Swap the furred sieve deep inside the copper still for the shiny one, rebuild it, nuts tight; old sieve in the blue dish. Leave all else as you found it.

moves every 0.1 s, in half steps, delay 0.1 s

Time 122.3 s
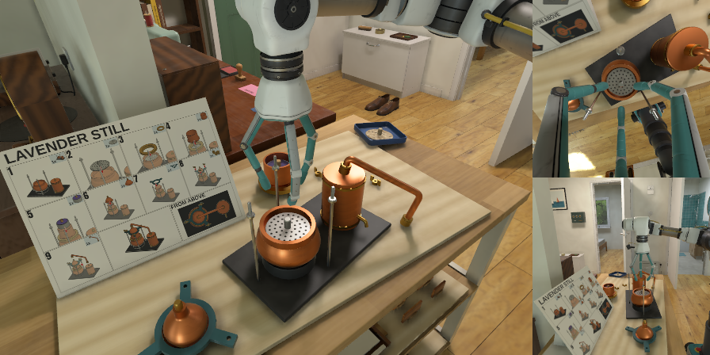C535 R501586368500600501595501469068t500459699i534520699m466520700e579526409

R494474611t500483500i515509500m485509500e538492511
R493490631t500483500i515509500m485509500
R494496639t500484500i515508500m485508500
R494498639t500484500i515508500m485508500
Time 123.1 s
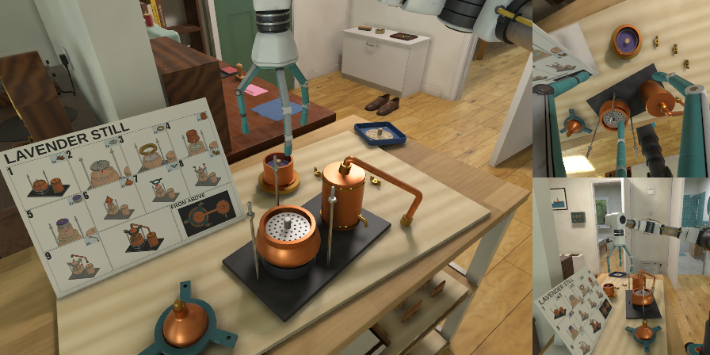C535 R499585412500600500595500469135t500426700i564537700m436537700e587527411

R494564617
R495586602
R497606578
R497616556
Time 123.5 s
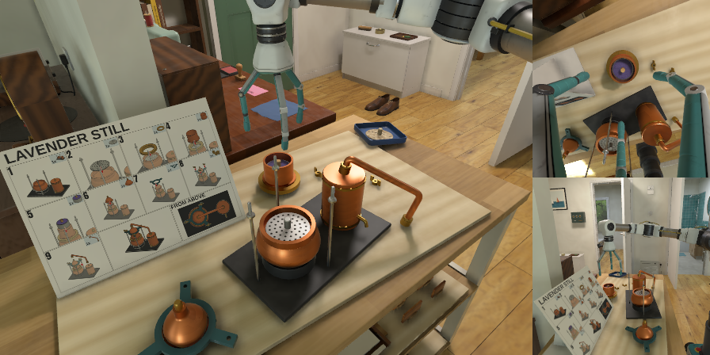C535 R498598431500600500595500469135t500426700i564537700m436537700e585534412

R498608530
R499586513
R499552503
hold
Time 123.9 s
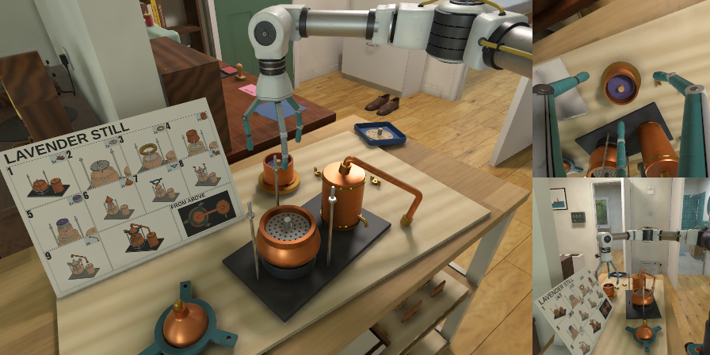C535 R498614435500600500595500469135t500426700i564537700m436537700e585541412

hold
R500498496
hold
hold
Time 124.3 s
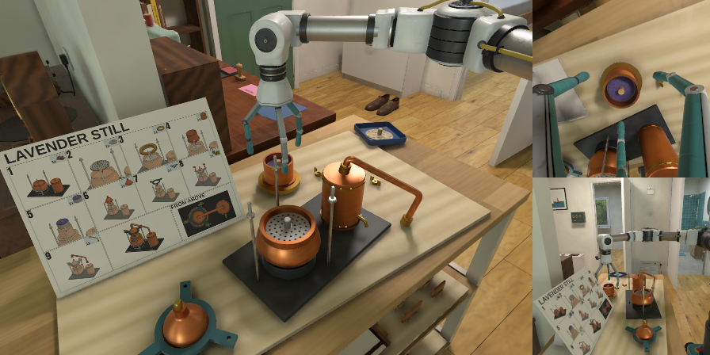C535 R498615435500600501595500469135t500426700i564537700m436537700e585542412

R501520497
R501546497497500499500
R501572497
R500582496
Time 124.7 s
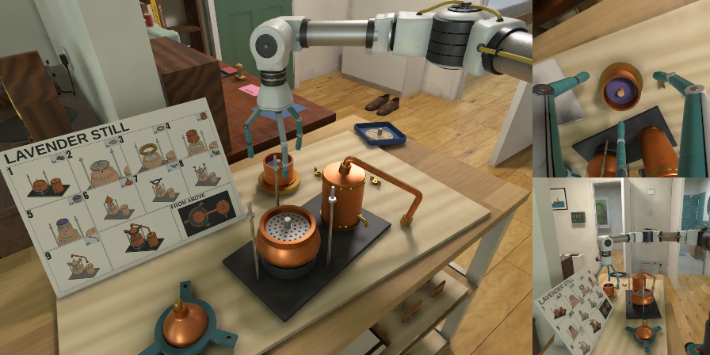C535 R498621435500600500595499469135t500426700i564537700m436537700e585545412

R500572496
R500556496
R499542498
R501534497
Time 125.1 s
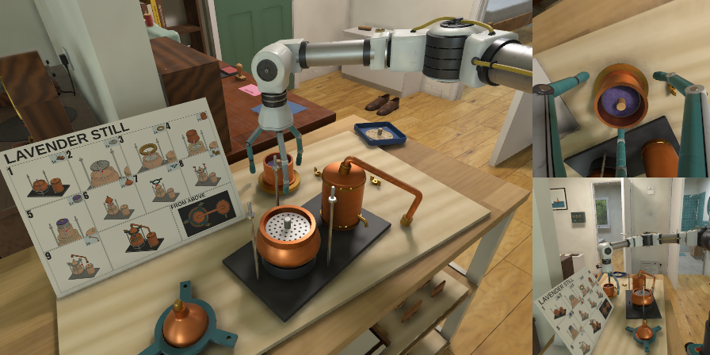C535 R498632435501600499595499469135t500426700i564537700m436537700e584550412

R501522497
R501510497
hold
hold
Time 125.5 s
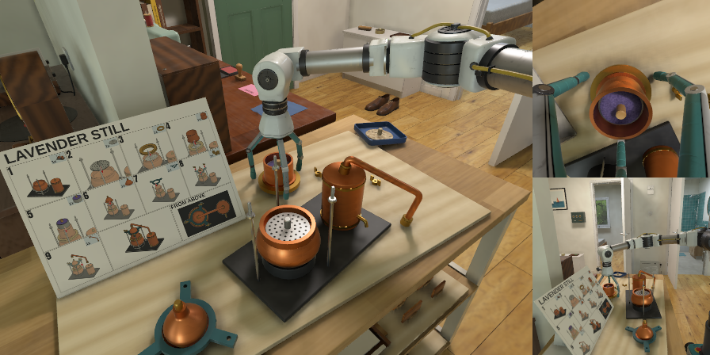C535 R498635435500600499595499469135t500426700i564537700m436537700e584552412

hold
Rt500505500i496498500m504498500
Rt500511500i491495500m509495500
Rt500512500i490494500m510495500
Rt500512500i490494500m510495500
Rt500505500
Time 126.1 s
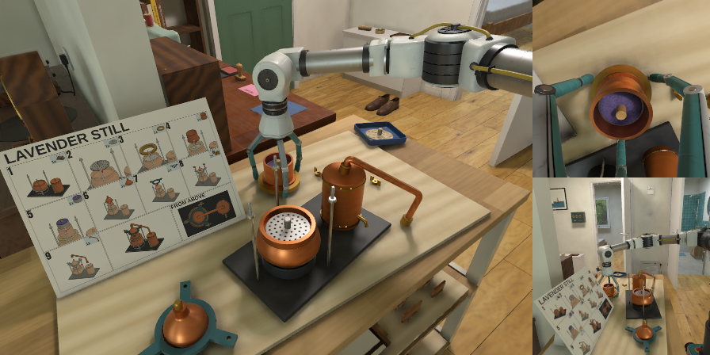C535 R498635435500600499595499469114t500437699i555532700m445532700e584552412

Rt500523499i472484498m528484498
Rt500541494i449471490m550470490
Rt500551491i438464483m561464483
Rt500548492i440466484m559465484
Rt500543494i445468487m554468487
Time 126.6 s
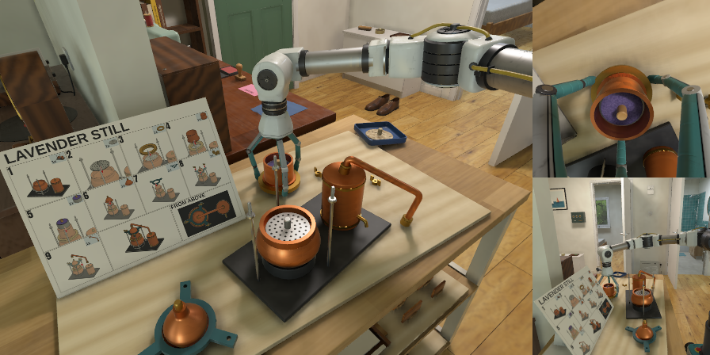C535 R498636435500600499595499469108t500441699i553531700m448531700e584552412

R503486497t500539495i450471490m550471490
R503470497t500536496i453473491m546473491
R500440496t500534496i455474492m544474492
R500404494t500532497i456475493m543474493
R498374490i457475493m542475493
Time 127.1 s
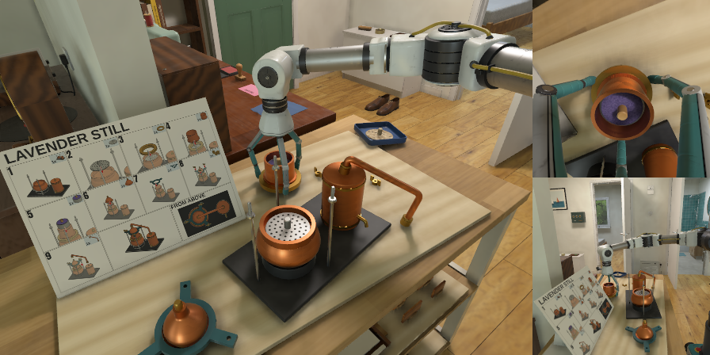C535 R498631435501600499595499469108t500441699i553531700m448531700e585549412

R501360485t500531497m541475493
R501354478m542475493e499432498
R502356470e499432496
R502360459e498434494
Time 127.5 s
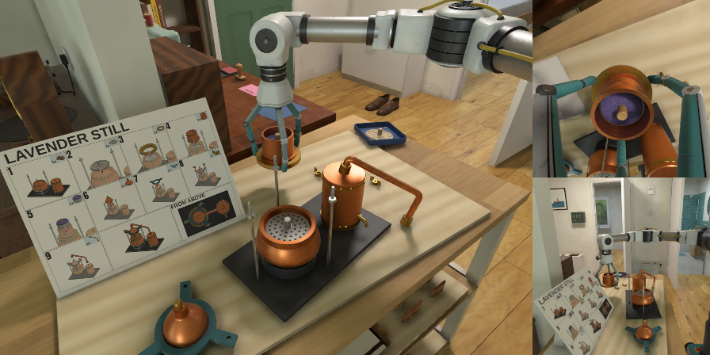C535 R498609433500600500595500469108t500441699i553531700m447531700e586538412

R501364446e497440492
R502372431e499446492
R504384413e499450492
R504404396e504460492
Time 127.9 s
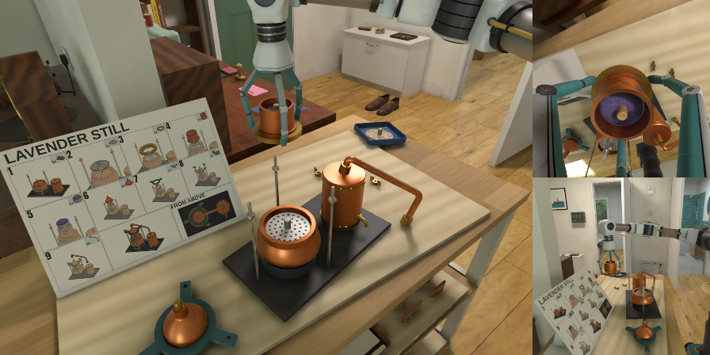C535 R499586422500600500595500469108t500441699i553531700m448531700e586528411

R505424381e502468493
R507448369i458476493m542476493e498478494
R507468363e492486495
R508486359e490494495
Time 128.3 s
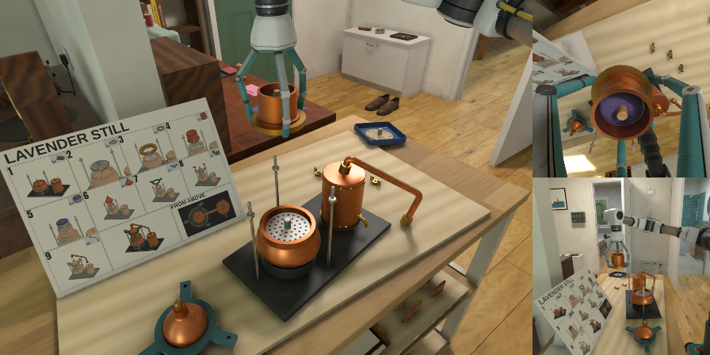C535 R500577405500600500595500469108t500441699i553531700m448531700e586523410

R508496359e483494494
R509502358
R508508359
R507516376
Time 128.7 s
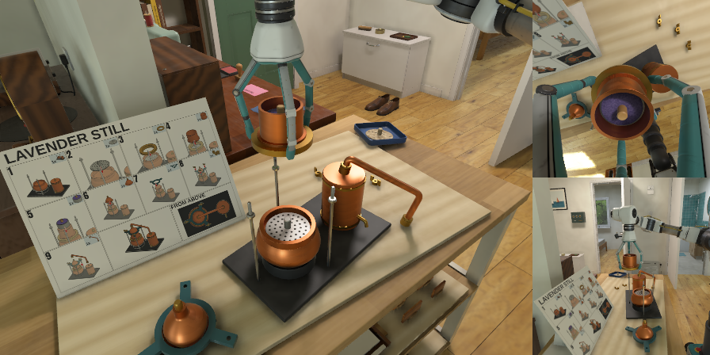C535 R501577379500600500595500469108t500441699i553531700m448531700e582522409

R504524402
R504524437
hold
R501504487
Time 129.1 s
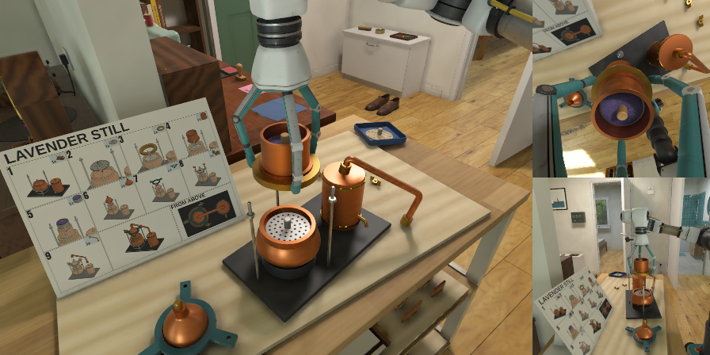C535 R501582366500600500595500469108t500441699i553531700m448531700e578523408

hold
hold
hold
R498514501
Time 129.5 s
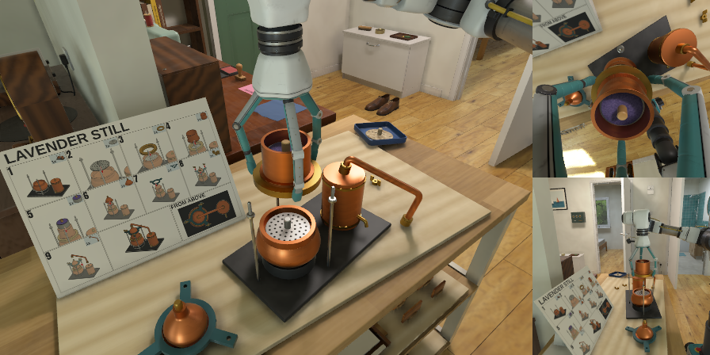C535 R502582366500600499595499469108t500441699i553531700m448531700e578523408

R494538502t500530497i458477493m541477493
R494570502503498501500
R496588500
R501594497
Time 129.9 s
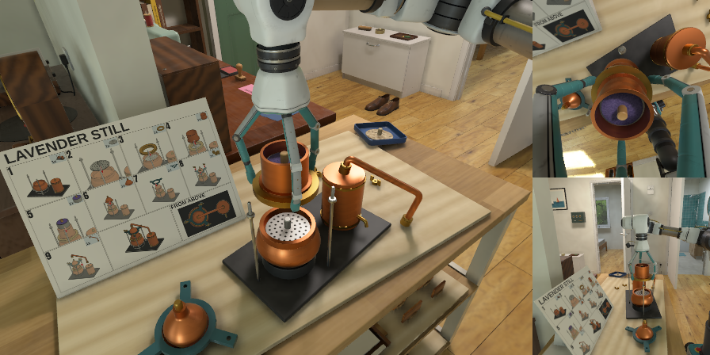C535 R501592367500600500595500470108t500442699i553531700m448531700e578528409

R501588497
R501570497
R501550497t500529498i459477494m540478494
R500534496
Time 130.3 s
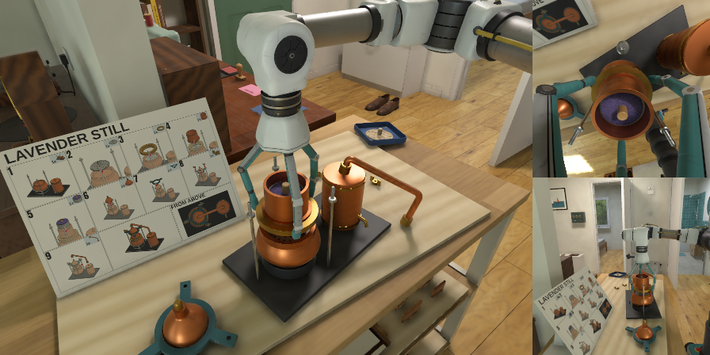C535 R501607367500600500595500470108t500442699i553531700m448531700e578535410

R500526496e503512503
R501516497t500530497i458477493m542477493e503506501
Re503502501
hold
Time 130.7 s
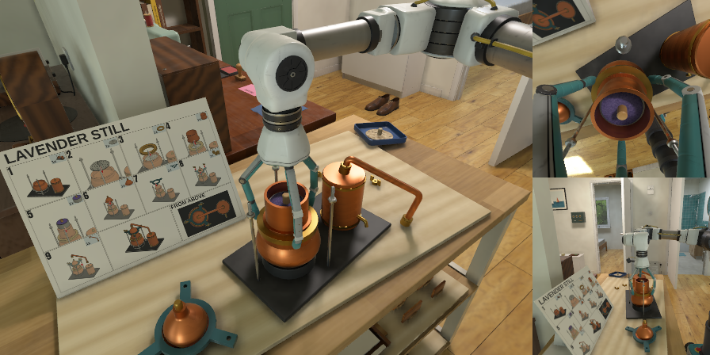C535 R501610367500600500595500470108t500442699i553532700m448532700e578537410

Rm541477494
hold
hold
R499500496t500515500i479489499m521489499
Rt500501500i500500501m500500501
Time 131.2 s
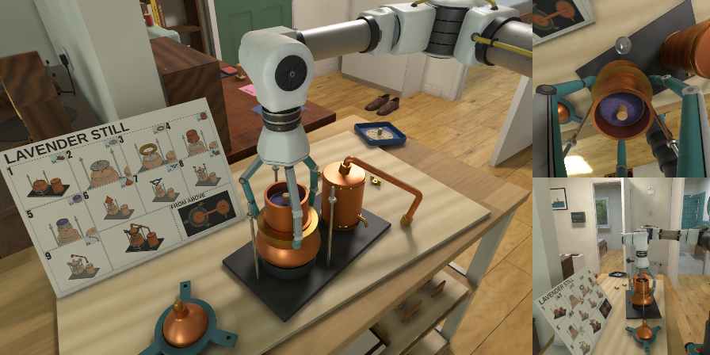C535 R501610367500600500595500470111t500440699i555533700m446533700e578537410

Rt500499500i501500500m499500500
Rt500498500i501500500m499500500
Rt500498500i501500500m499500500
R501498497t500498500i501501500m498501500
Rt500491500i507504500m493504500
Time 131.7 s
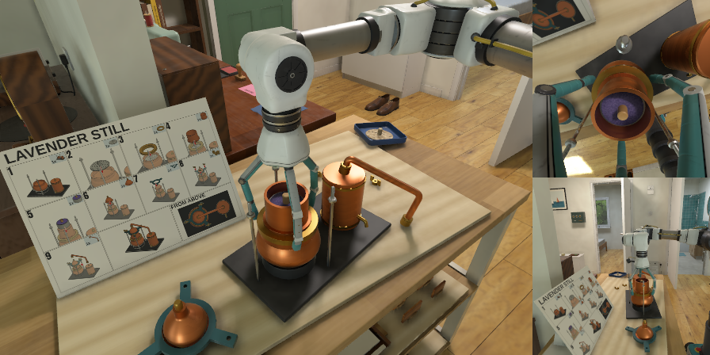C535 R501610367500600500595500470115t500438699i556533700m445533700e578537410

Rt500488501i509505500m490505500
Ri507503500m494503500
Ri501500499
Ri499499500
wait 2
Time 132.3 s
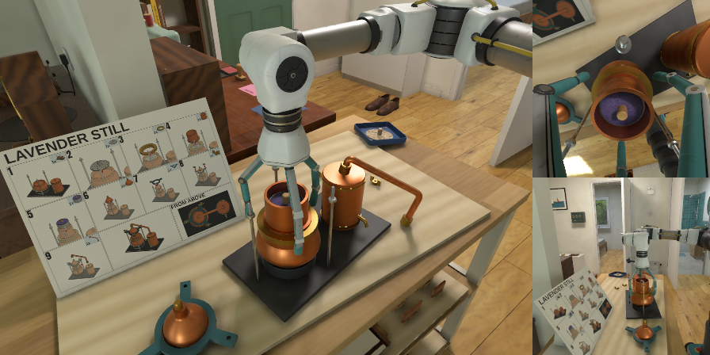C535 R501610367500600500595500470134t500426700i563537700m437537700e578537410

R499470498t500504500i495497500m503498500
R499440498t500510500i490494500m508495500
R499408498t500511500i490494500m509494500
R500392496t500511500i490494500m509494500
R500384496t500511500i490494500m509494500
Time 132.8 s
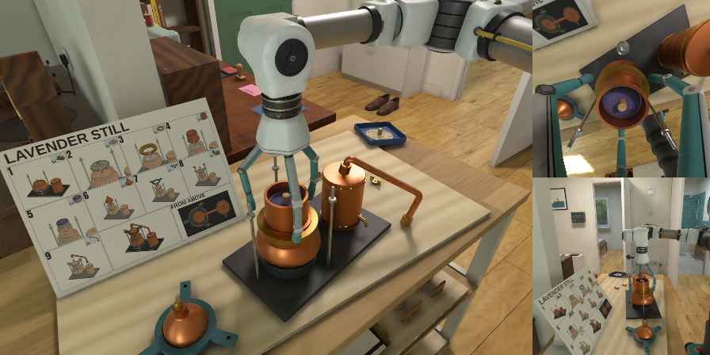C535 R501600367500600500595500470113t500437700i553531700m445532700e578531409

R493384492t500511500i490494500m509495500
R465406468t500511500i490494500m510495500
R431436440t500512500i490494500m510494500e425462457
R402468415499502498500t500512500i490494500m510494500e394468439
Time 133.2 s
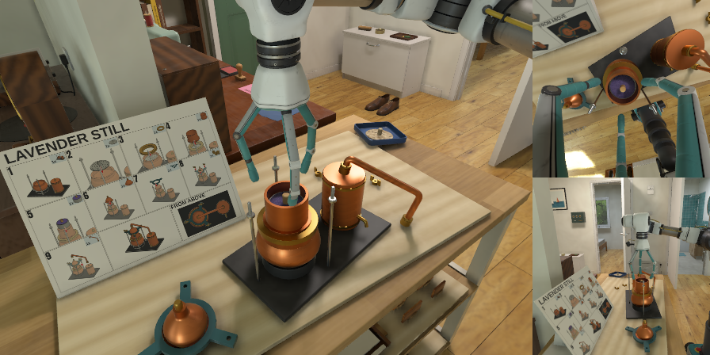C535 R497582363500600500595500470079t500454700i539522700m459524700e573523406

R388484405t500512500i489494500m510494500e386478429
R386494404t500512500i489494500m511494500e386492423
R386502404t500506500i495497500m510494500e388500416
R389518407t500505500i496498500m505497500
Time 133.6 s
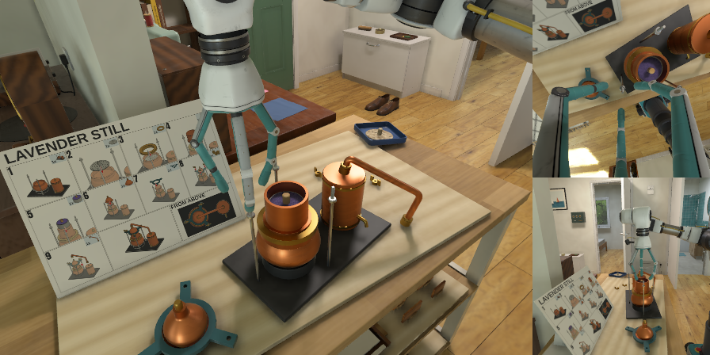C535 R480580350501600500595499469052t500468700i527516700m471517700e553520392

R394536409t500504499i496498499m503498499
R406564418501502504500t500510498i489494497m509495497
R419588430t500501500i500499500m501499500
R440614447t500497501i504502501
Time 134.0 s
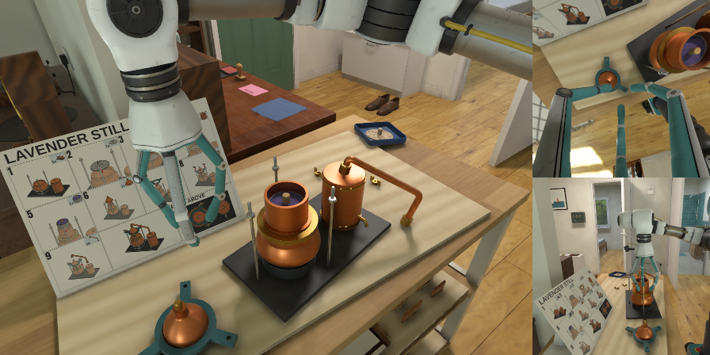C535 R463587336501600500595499468034t500476699i519511698m479512698e538524378

R459624464
R477614479m499501500
R489592487
R495556493
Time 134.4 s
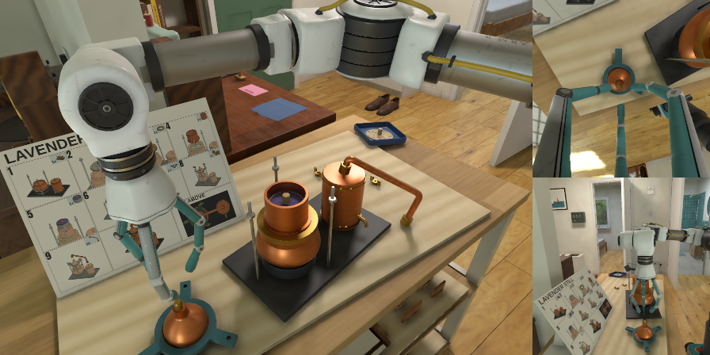C535 R455607330500600500595500468044t500472700i525514699m476514700e533534374

hold
R501506497
hold
hold
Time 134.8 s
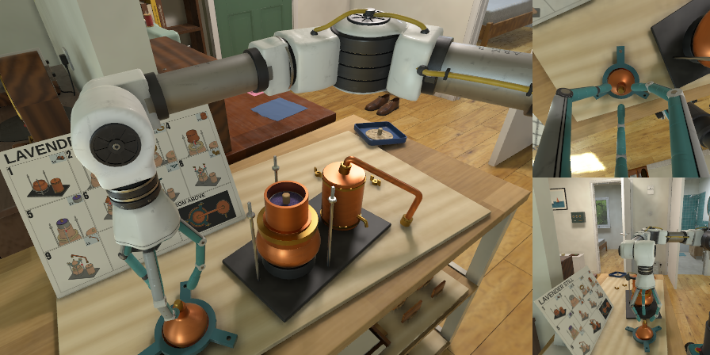C535 R455612329500600500595500468044t500472700i525514699m476514699e532536374

hold
hold
R502498499
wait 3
R500512496
R500524496499498498500
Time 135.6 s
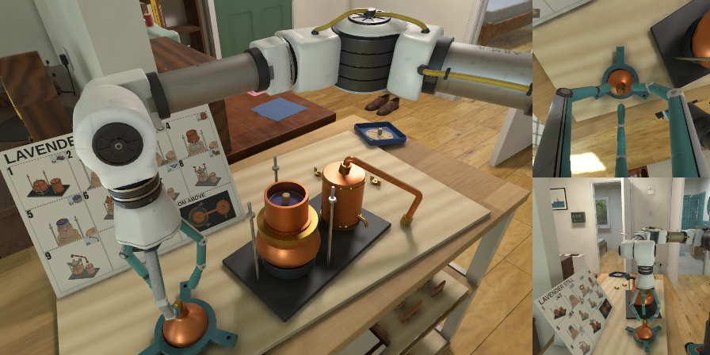C535 R455612330500600500595500468044t500472700i525514699m476514699e533536375

R500536496
R499538496
R499538496
R501534497
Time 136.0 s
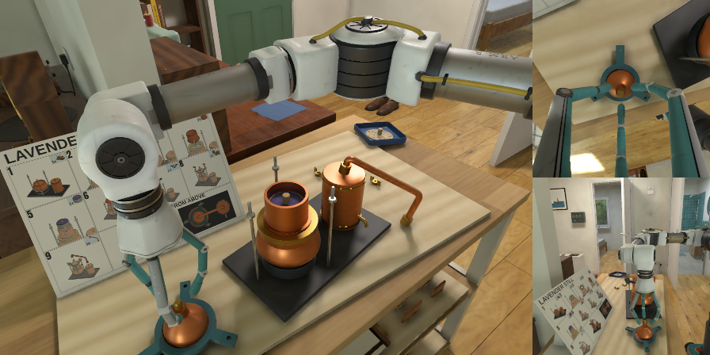C535 R455618329501600500595499469044t500472700i525514699m476514699e532540374

R501522497
hold
hold
hold
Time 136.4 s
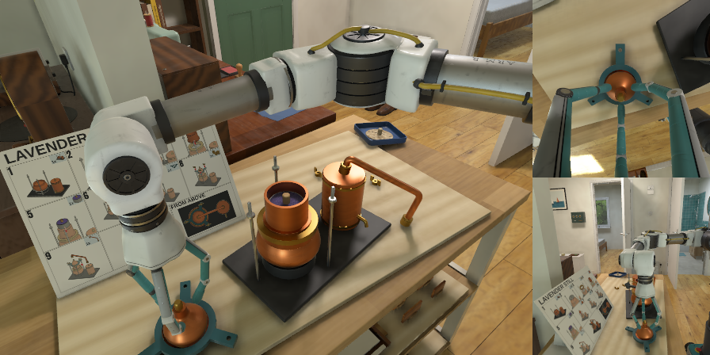C535 R455622329500600500595499469044t500472700i525514699m476514699e532542374

Rt500504500i498499500m502499500
Rt500509500i493496500m507496500
Rt500513500i490494500m510494500
Rt500513500i490494500m510494500
Rt500506500i491495500m509495500
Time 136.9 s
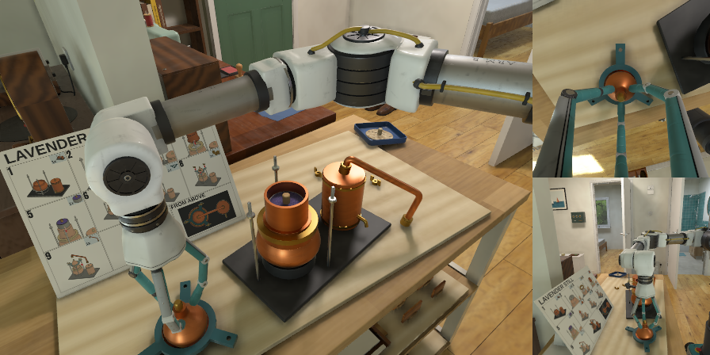C535 R455622329500600500595500469022t500483700i515509700m485508700e532542374

Rt500505497i496498498m504498498
Rt500512495i487493494m513493494
Rt500520491i478487489m521488489
Rt500520492i477486489m522487489
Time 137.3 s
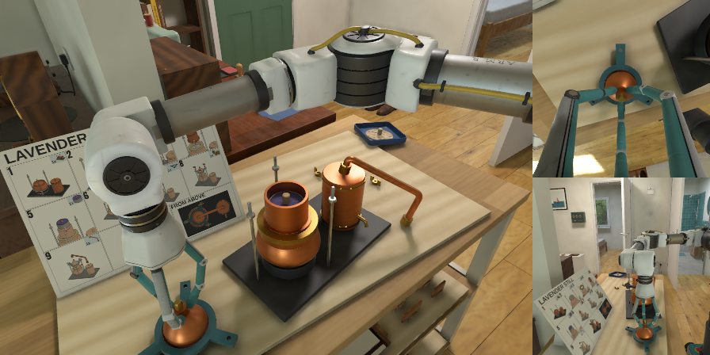C535 R455622329500600500595500469019t500485699i514508699m487508699e532542374

Ri478486490
R502494499m521486490
R502478499
R502456499
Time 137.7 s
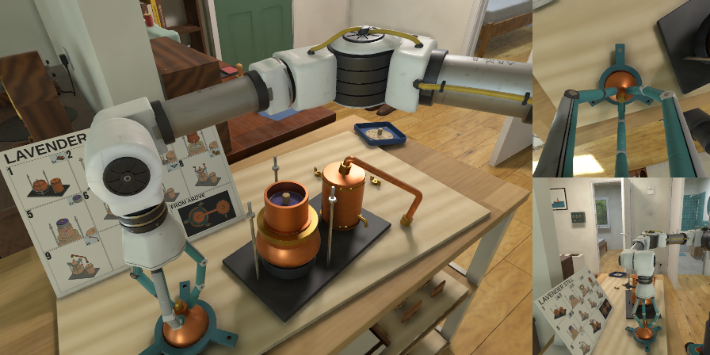C535 R455621329501600500595499469018t500486698i513508699m487508698e532541374

R502422499
R504392499
R507368502
R511358507
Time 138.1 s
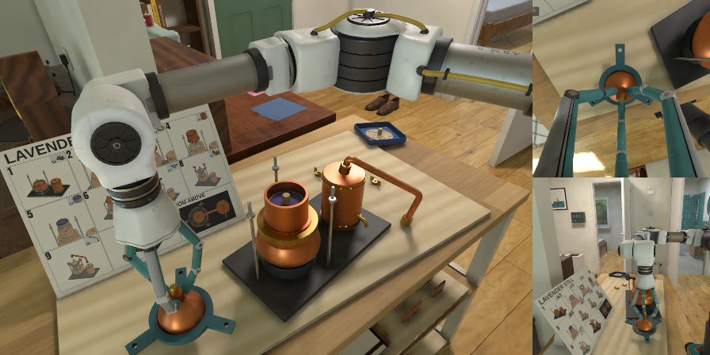C535 R455606330500600500595500469017t500486698i513508699m487508698e533534374

R519356512
R527358520
R538362529t500518494i478485490
R549368535
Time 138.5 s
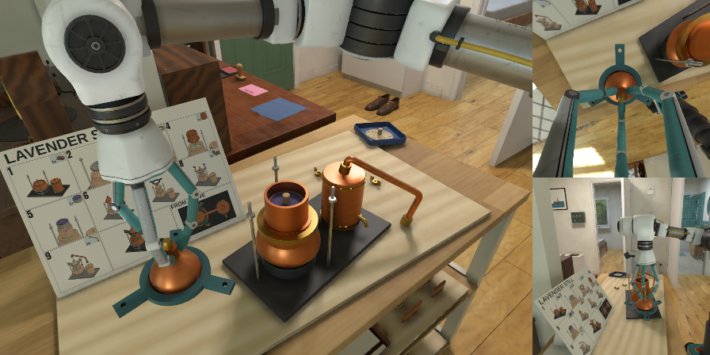C535 R459583333500600500595500469017t500485698i513508699m487508698e537521376

R565384549
R580402560
R595430574
R605456583e599472578
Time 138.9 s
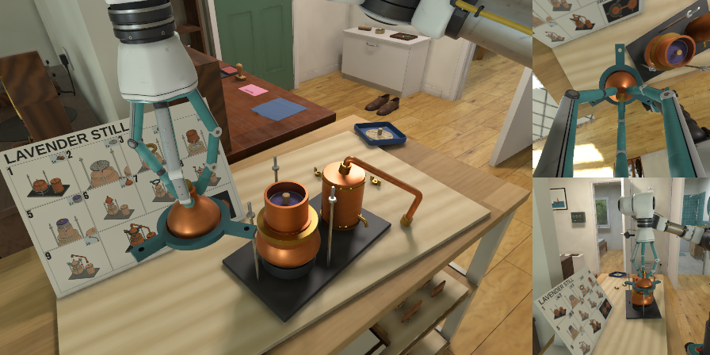C535 R471566342500600500595500469018t500485699i513508699m487508698e548513385

R609478588e613474580
R611492587e615482575
R610502585
R604508581
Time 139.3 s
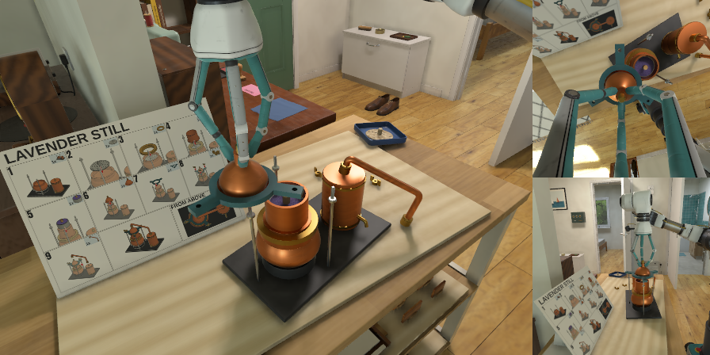C535 R490564357499600500595500469018t500485699i513508699m488508698e567510398

R583516563
R558522541i478484489m521485490
R528518517
R510510505
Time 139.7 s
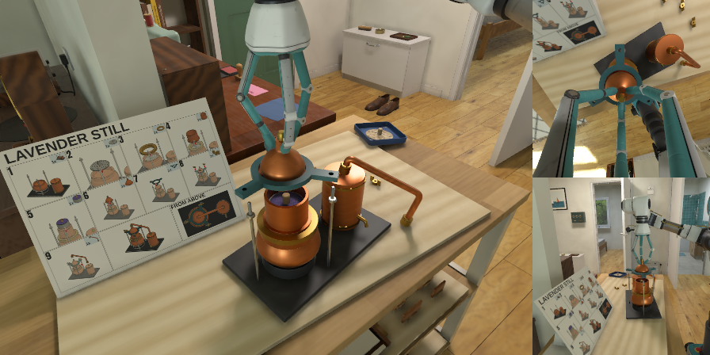C535 R501568367500600500595500469018t500485699i514508699m487508698e579514405

hold
hold
hold
R499504496
R500512494502502499500
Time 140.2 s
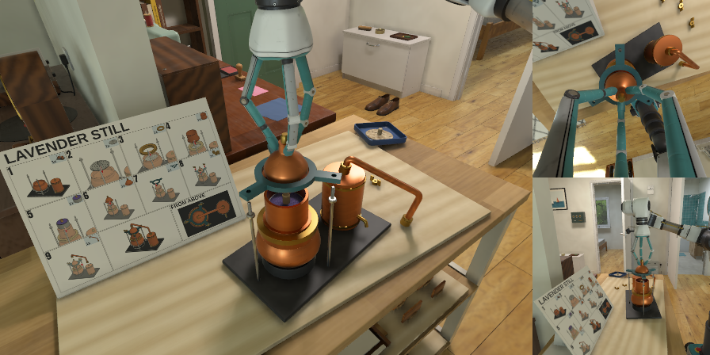C535 R502569367500600500595500469018t500485699i514507699m487507698e579514405

R500518494
R500520494
R499518496
R499520498
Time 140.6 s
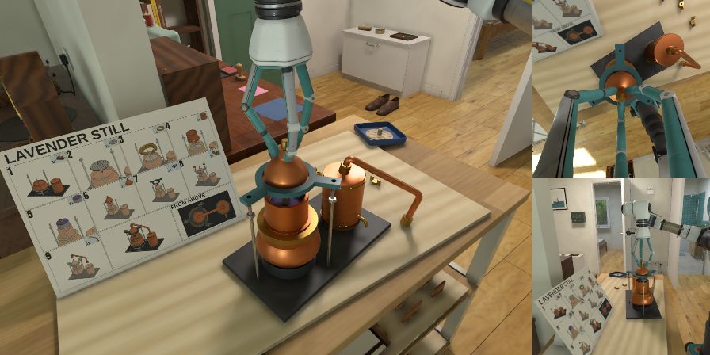C535 R502573366501600501595499468018t500485699i514507699m487507698e579515406

R497518499
R499518498
R499518496
R499518496t500518494i478485489m520484490
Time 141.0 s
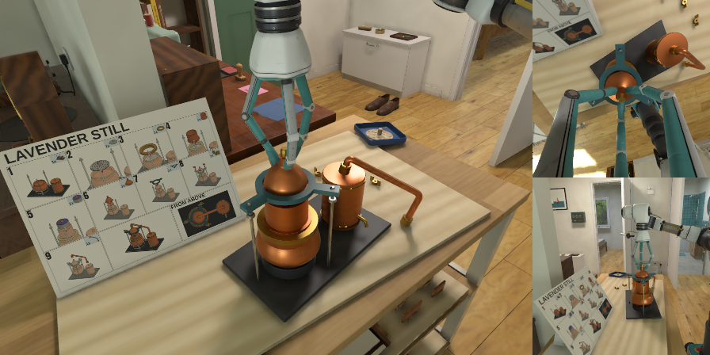C535 R501576367501600501595500468018t500485699i514507698m487507698e579517406

R499512496
hold
R501498497
hold
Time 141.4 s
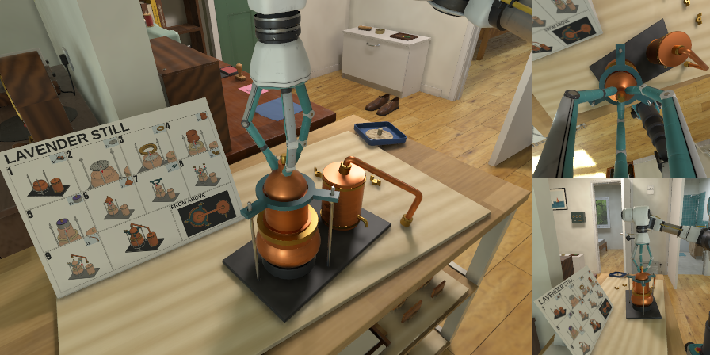C535 R501578367501600500595500468018t500485699i513507698m487507698e579518407

hold
R499500498t500509497i489492495m511493495
Rt500501500i500500501m501500500
R499498496t500499500i501500500m499500500
R499492496t500499500i501501500m499500500
R500470496t500498500i501500500m498500500
R503446501t500498500i502501500m498501500
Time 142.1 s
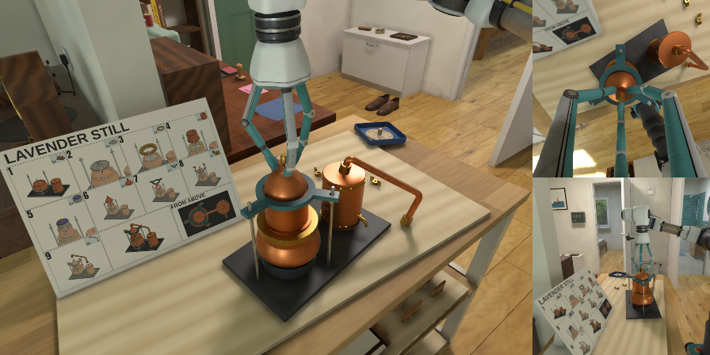C535 R501577367501600500595499468023t500482699i515509699m484508699e579518406

R511428530501498502500t500491500i508504500m493505500
R522430564500494500500t500491500i508505500m492505500
R531446602500484500500t500493500m494504500
R541466623500476500500e575492519
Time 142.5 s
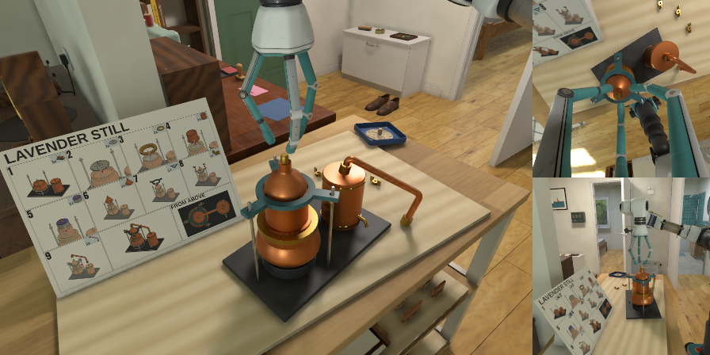C535 R504566375500600500596500471041t500473699i523513699m477513699e584515407

R544480635500472500500i501501500e583490518
R546488636500472500500e580492515
R544494637502474499500e565506514
R544502637502476499500
